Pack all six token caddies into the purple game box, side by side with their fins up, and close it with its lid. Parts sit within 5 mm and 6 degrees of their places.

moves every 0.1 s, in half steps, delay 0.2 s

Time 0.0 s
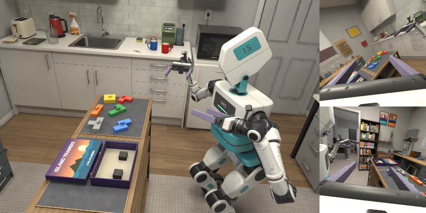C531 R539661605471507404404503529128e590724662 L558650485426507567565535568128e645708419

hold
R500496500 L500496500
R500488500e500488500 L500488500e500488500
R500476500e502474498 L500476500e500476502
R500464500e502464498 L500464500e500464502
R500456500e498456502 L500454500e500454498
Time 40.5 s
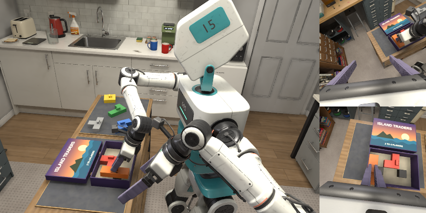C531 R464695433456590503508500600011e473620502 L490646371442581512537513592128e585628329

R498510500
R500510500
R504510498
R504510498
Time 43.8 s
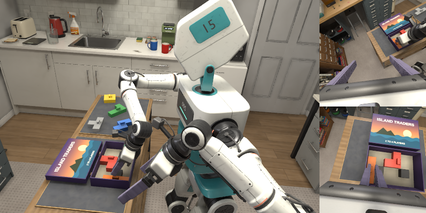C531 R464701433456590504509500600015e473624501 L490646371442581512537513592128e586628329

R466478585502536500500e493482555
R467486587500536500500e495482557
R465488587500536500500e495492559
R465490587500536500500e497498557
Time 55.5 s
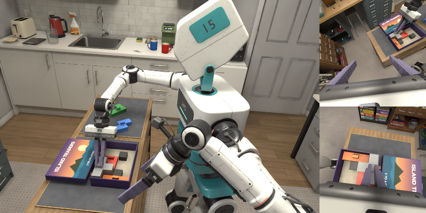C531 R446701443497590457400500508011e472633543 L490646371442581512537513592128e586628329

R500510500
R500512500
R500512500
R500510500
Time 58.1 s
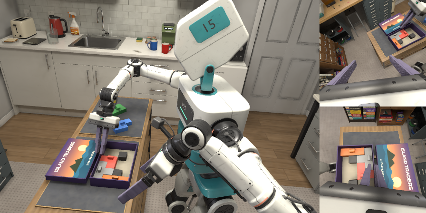C531 R443694458486590459405499532014e477629557 L490646371442581512537513592128e586628329

R488494576502536500500
R488494576502536500500
R486494578502538500500
R486494578500538500500
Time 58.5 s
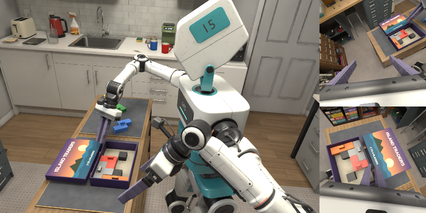C531 R441692475475590464418500558014e484627569 L490646371442581512537513592128e586628329

R488496578500538500500
R490496578500538500500e537496536
R488496578502536500500
R488498578502536500500
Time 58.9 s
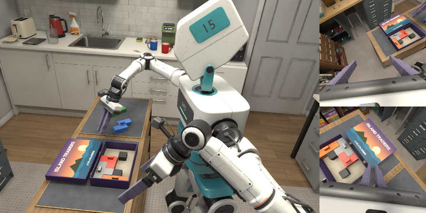C531 R438691492465590473438500579014e493627579 L490646371442581512537513592128e586628329

R488498580500538498500
R490498580500538500500
R490498580502538500500
R490498580502538500500
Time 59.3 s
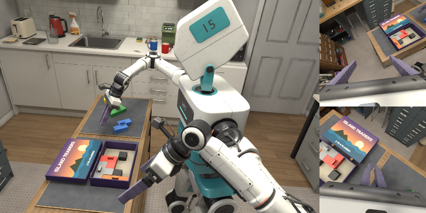C531 R435690510460590483463500593014e501628586 L490646371442581512537513592128e586628329

R488498580500538500500
R490500580500536500500
R492500580502536500500
R492500578502538500500
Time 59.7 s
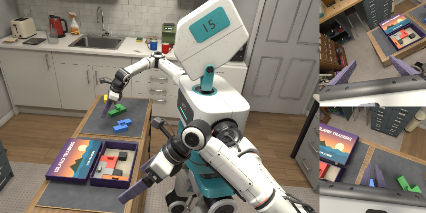C531 R433690527457590496491500600014e508629590 L490646371442581512537513592128e586628329

R490500578500538500500
R490500580500538500500
R492500580500538500500
R494500579502538500500
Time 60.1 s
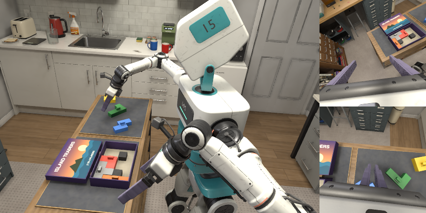C531 R431690545457590508519500598014e513631593 L490646371442581512537513592128e586628329

R494500579502538500500
R492502578500538500500
R492502580500538500500
R494502579502538500500e504494499
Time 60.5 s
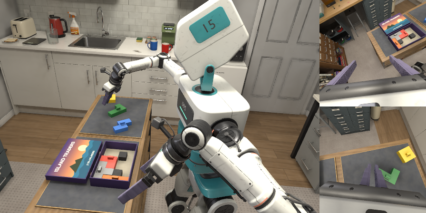C531 R430690560461590519543500590014e516631594 L490646371442581512537513592128e586628329

R494502579502536500500 Le500502500
R494502577502536502500
R496504577500538500500
R494504577500538500500
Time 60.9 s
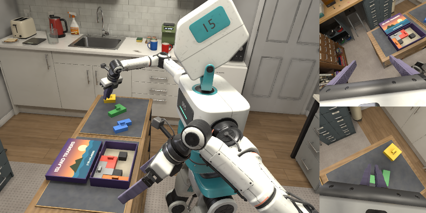C531 R429690580469590530569500572014e516631595 L490646371442581512537513592128e586627329

R495504575502538500500e487492492
R495506575502538502500
R494506575502536502500
R495510573500534500500
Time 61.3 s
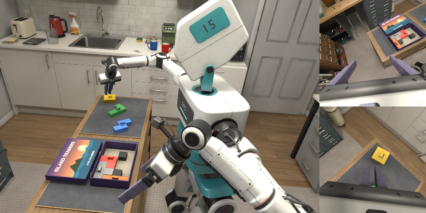C531 R428692597479590538587500549014e514631593 L490646371442581512537513592128e586628329

R496510565500532500500
R497514553502526500500
R497520537502518500500
R499520522
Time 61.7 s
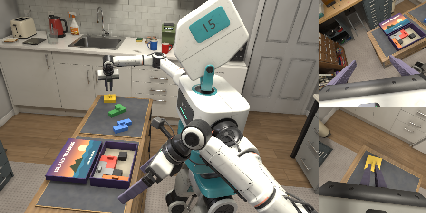C531 R427693613490590542597500524014e509630591 L490646371442581512537513592128e586628329

R499518510500502502500
R500512502
hold
hold
